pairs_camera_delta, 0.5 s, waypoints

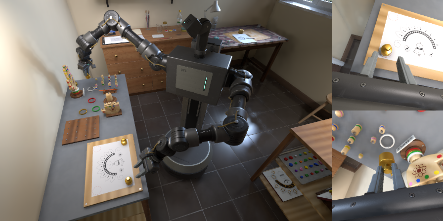R -624 -292 1304, -29 55 78, -33 71 -62, 19. L -140 295 812, -68 65 34, -30 -67 68, 42. Base. Camera 883, 1 -71 -70

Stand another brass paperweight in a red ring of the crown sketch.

R: position x=+70 y=+132 z=-134 rotation rx=-3.0 ry=-19.7 rz=-29.2 grip=-19 | L: position x=+0 y=+0 z=+0 | base forward=+0 left=+0 turn_left=+0.0
